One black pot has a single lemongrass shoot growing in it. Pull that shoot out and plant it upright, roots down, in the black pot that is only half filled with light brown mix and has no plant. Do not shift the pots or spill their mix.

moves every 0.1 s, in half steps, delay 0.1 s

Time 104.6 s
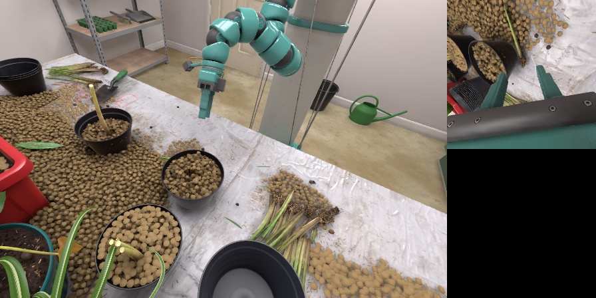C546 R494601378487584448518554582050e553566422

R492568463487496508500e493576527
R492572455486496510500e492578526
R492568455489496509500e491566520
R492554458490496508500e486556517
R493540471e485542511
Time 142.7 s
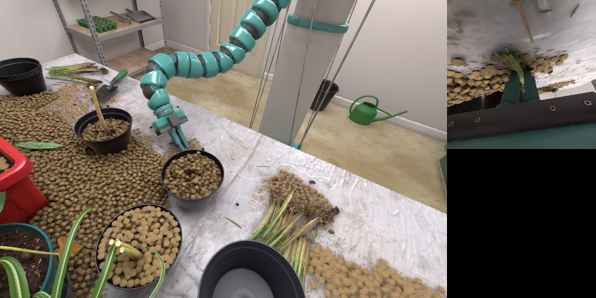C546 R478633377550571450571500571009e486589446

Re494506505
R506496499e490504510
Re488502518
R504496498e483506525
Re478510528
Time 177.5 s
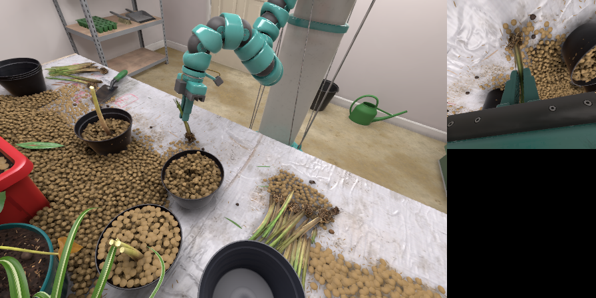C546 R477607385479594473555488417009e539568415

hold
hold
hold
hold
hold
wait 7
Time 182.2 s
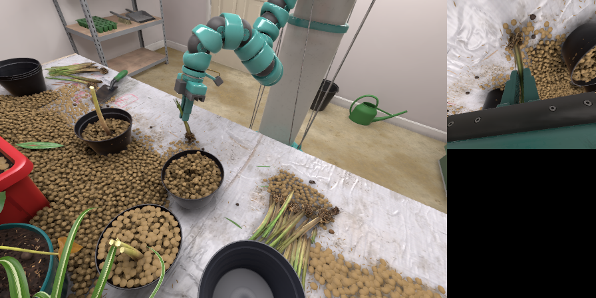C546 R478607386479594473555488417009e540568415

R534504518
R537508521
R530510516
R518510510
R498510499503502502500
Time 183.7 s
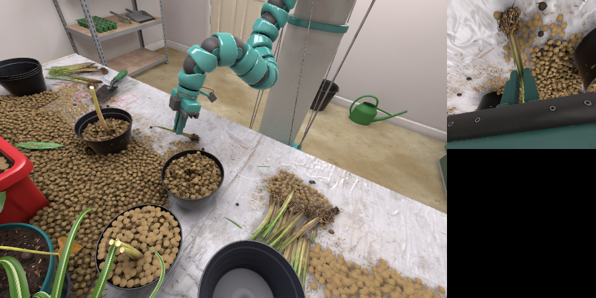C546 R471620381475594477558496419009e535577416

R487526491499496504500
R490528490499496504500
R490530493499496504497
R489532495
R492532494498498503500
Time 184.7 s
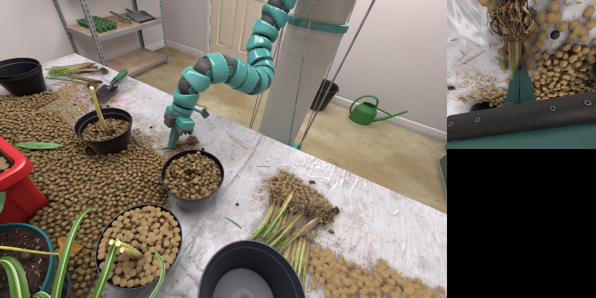C546 R466632378472593476562498421000e532586418

hold
hold
hold
hold
hold
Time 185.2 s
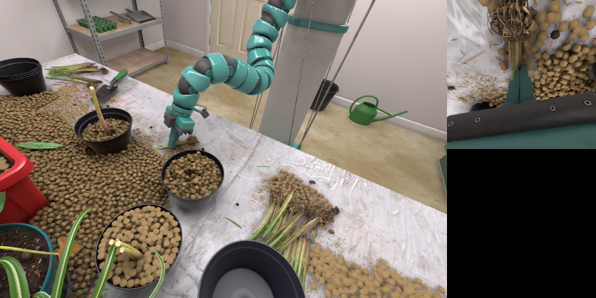C546 R466632378472593476562498421000e532586418

hold
hold
hold
hold
hold
hold
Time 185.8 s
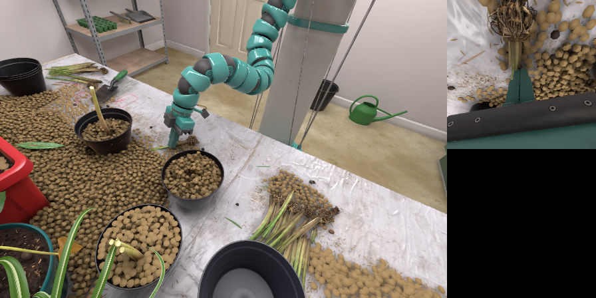C546 R466632378472593476562498421000e532586418

hold
hold
hold
hold
hold
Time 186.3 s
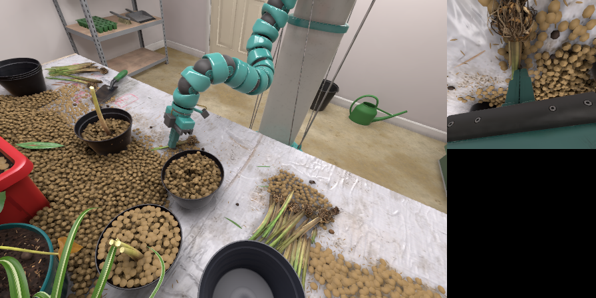C546 R466632378472593476562498421000e532586418

hold
hold
hold
hold
hold
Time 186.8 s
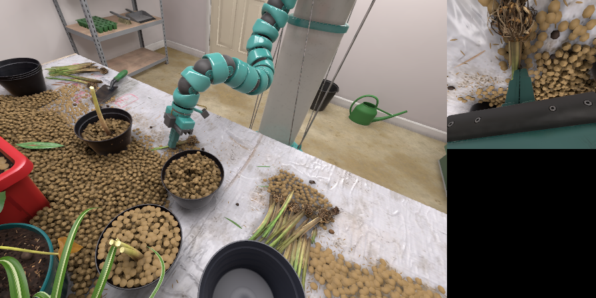C546 R466632378472593476562498421000e532586418

hold
hold
hold
hold
hold
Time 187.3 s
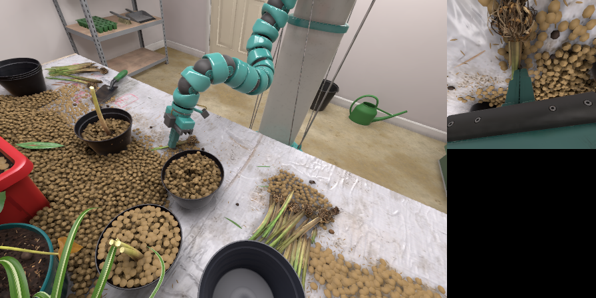C546 R466632378472593476562498421000e532586418

hold
hold
hold
hold
hold
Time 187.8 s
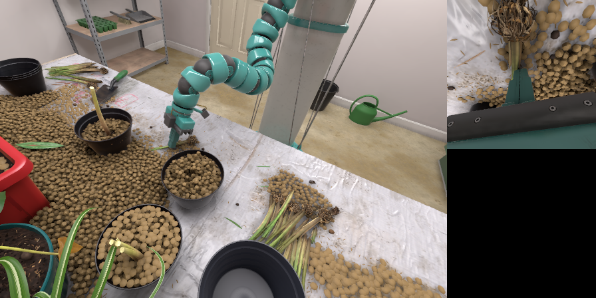C546 R466632378472593476562498421000e532586418

hold
hold
hold
hold
hold
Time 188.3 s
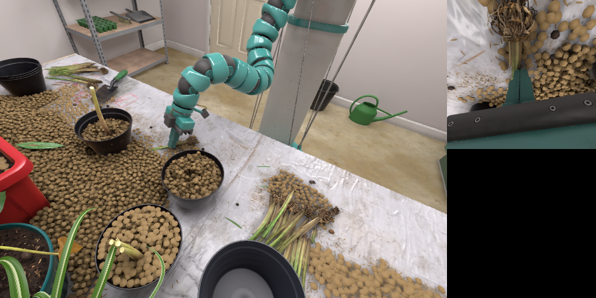C546 R466632378472593476562498421000e532586418

hold
hold
hold
hold
hold
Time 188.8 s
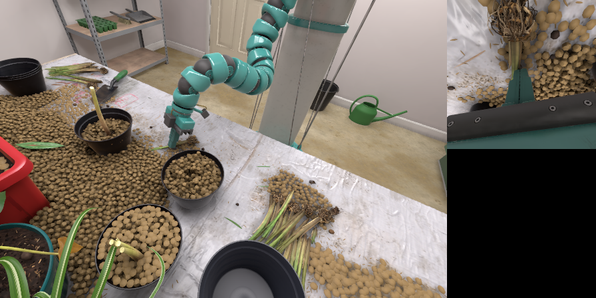C546 R466632378472593476562498421000e532586418

hold
hold
hold
hold
hold
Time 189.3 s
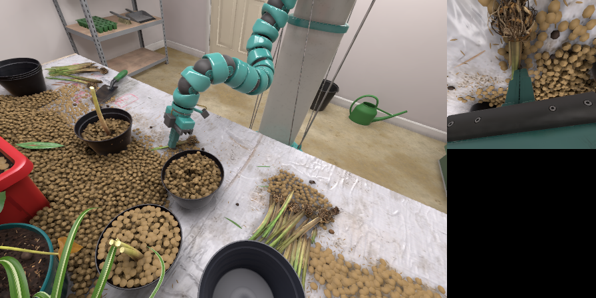C546 R466632378472593476562498421000e532586418

hold
hold
hold
hold
hold
hold
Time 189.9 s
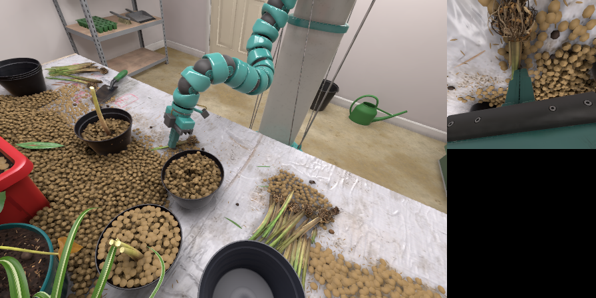C546 R466632378472593476562498421000e532586418

hold
hold
hold
hold
hold
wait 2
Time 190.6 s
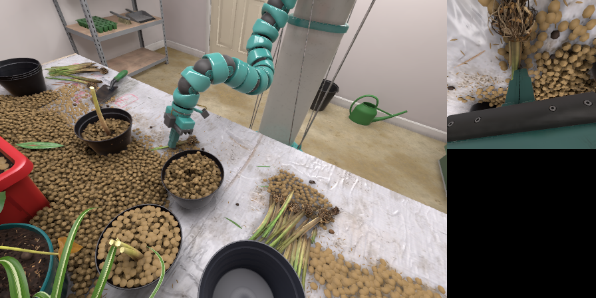C546 R466632378472593476562498421000e532586418

hold
hold
hold
hold
hold
hold
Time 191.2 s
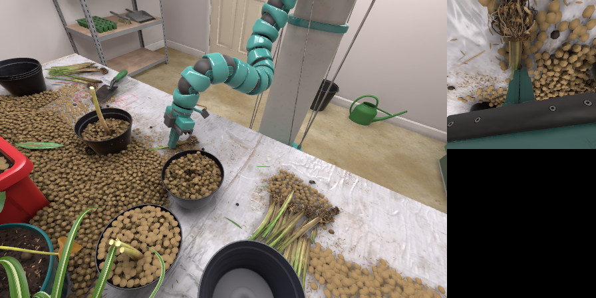C546 R466632378472593476562498421000e532586418

hold
hold
hold
hold
hold
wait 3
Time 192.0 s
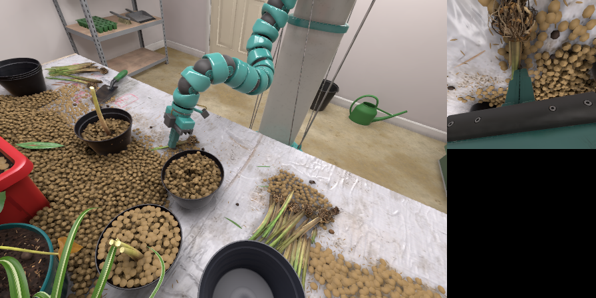C546 R466632378472593476562498421000e532586418

hold
hold
hold
hold
hold
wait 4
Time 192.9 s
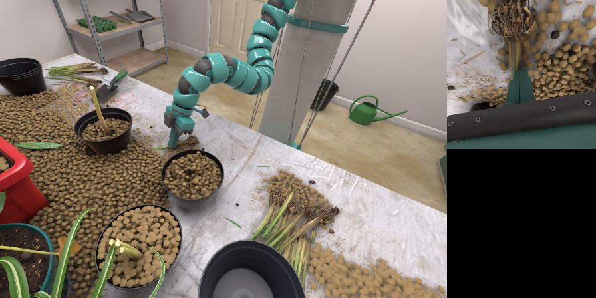C546 R466632378472593476562498421000e532586418

hold
hold
hold
hold
hold
hold
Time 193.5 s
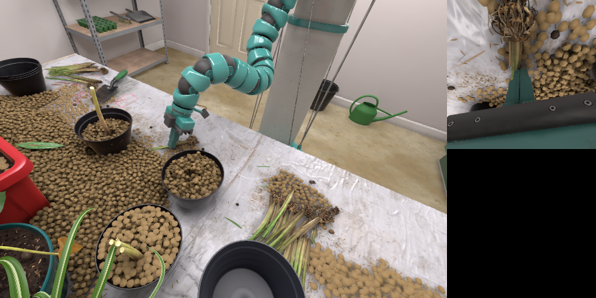C546 R466632378472593476562498421000e532586418

hold
hold
hold
hold
R502478501500500500540
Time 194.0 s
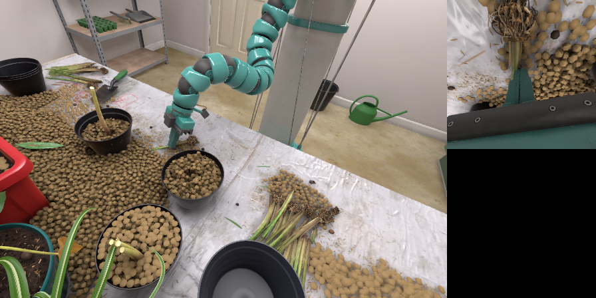C546 R466632378472593476562498421000e532586418

R502454501
R499438502
R492430502501498503500
R481420504500496507500
R472412502500494510500
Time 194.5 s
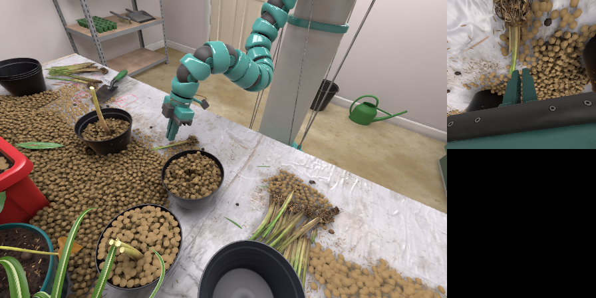C546 R465618378471592475562499422027e529577416

R462412503501492513500
R453412501501490516500
R447418500500490517500
R442422499500490517500
R437424500500490517500
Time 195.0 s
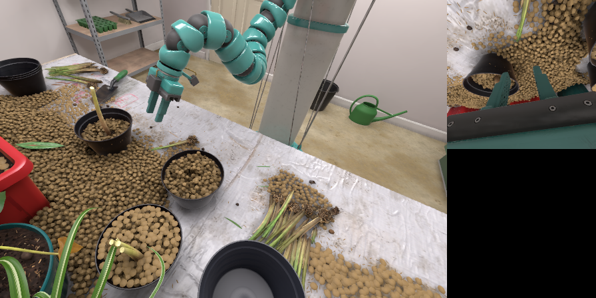C546 R452596378461588473568508427040e519566414

R436424502500490517500e447458514
R437422500500490517500
R442426499501490516500
R448436501499492512500
R457444502499494509500
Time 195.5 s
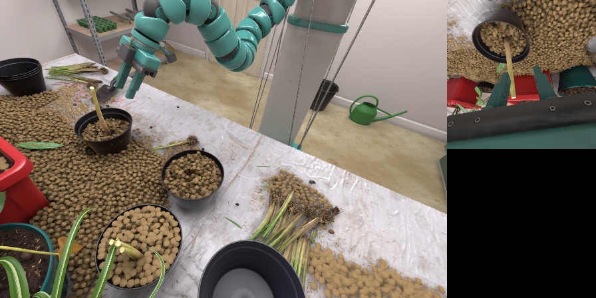C546 R435577377451582471572519434040e504555418

R477468501
R494486501
hold
hold
hold
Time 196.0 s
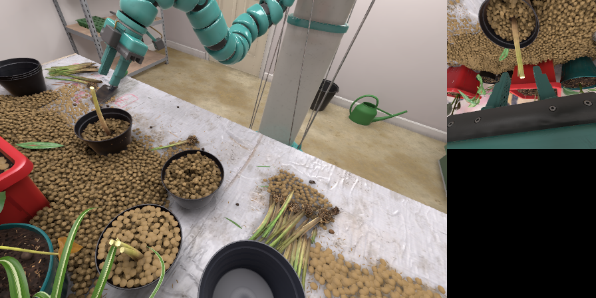C546 R431571377450581469573521435040e500553419

hold
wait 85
R492510497500500500486
R480526491
R465548483501500498500
R457562478499500497500
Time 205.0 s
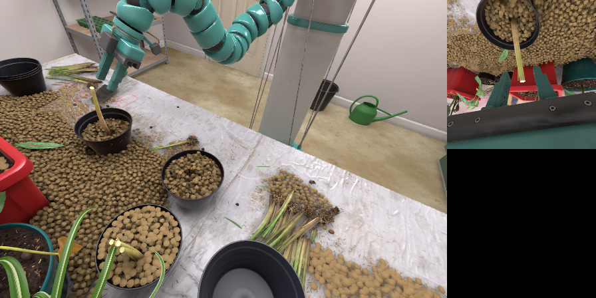C546 R426577375451582470573521435028e496555421

R455568477e455522520
R462564478e461518517
R473550483
R482536490
R493514495
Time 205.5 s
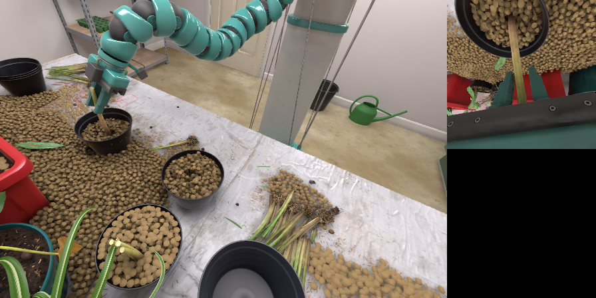C546 R417592370452582470573520435026e487559424

hold
R502498501
R502498501500500500500
hold
hold
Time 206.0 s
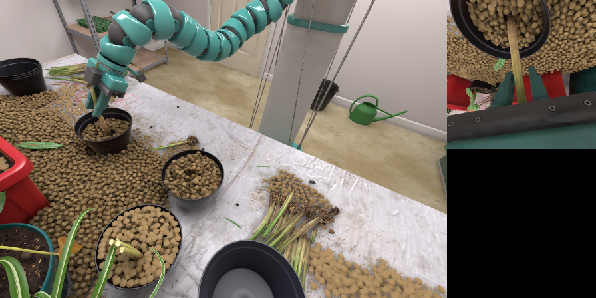C546 R417593369451582470573519435026e486559424

R502498501500500500483
hold
hold
hold
hold
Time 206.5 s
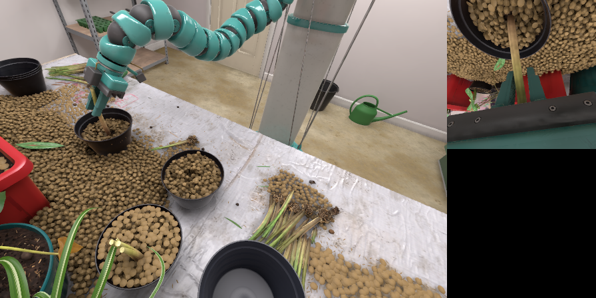C546 R416593370452582470573519435012e486559424

hold
hold
R504496501500500500497
hold
hold
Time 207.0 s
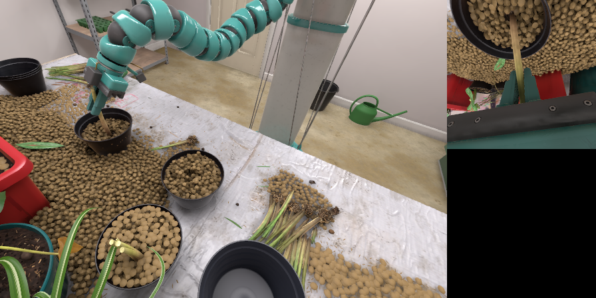C546 R417593369451582470573520435010e486559424

R502498501
hold
R502498501498500499496
R503496502498500499508
hold
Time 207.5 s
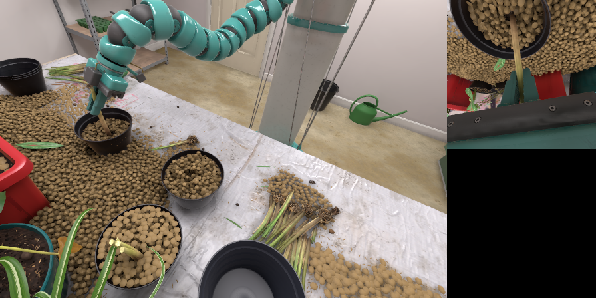C546 R416593370452582470573519435008e486559424

hold
R503498499
hold
hold
hold
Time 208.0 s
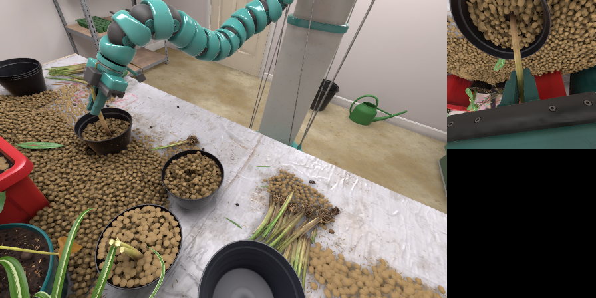C546 R416593369452582470573519435009e486559424

R503496502
R502492501
R502484501
R502476501
R503470502498500499500
